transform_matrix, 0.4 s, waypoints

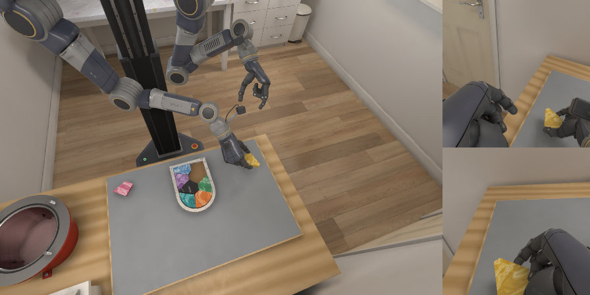R 445 297 62, 16 62 -77, 97 -26 -1, 32, tips 15 13 124, 15 77 125, 6 44 67, -10 40 60, -22 40 54. L 301 343 214, 44 -43 -79, -71 -71 0, 41, tips 15 -8 125, 15 -86 126, 6 -43 74, -10 -40 66, -22 -39 59. Base. Camera 770 44 763, -49 21 -85, 33 94 4
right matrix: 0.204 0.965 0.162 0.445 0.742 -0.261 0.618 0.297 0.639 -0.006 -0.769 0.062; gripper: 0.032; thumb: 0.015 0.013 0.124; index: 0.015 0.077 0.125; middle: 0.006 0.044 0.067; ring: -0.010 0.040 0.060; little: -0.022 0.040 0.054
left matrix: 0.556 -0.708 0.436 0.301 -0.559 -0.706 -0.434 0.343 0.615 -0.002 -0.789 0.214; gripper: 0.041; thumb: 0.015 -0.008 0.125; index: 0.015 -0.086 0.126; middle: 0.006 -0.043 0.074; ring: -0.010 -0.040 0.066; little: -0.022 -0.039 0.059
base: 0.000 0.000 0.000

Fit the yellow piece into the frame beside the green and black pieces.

right matrix: -0.086 0.994 -0.074 0.444 0.762 0.113 0.637 0.205 0.642 -0.001 -0.767 0.064; gripper: 0.017; thumb: 0.015 0.021 0.124; index: 0.016 0.069 0.124; middle: 0.006 0.045 0.064; ring: -0.010 0.042 0.057; little: -0.021 0.041 0.053
left matrix: 0.557 -0.708 0.435 0.301 -0.560 -0.707 -0.433 0.342 0.614 -0.003 -0.789 0.214; middle: 0.006 -0.044 0.074; little: -0.021 -0.039 0.059
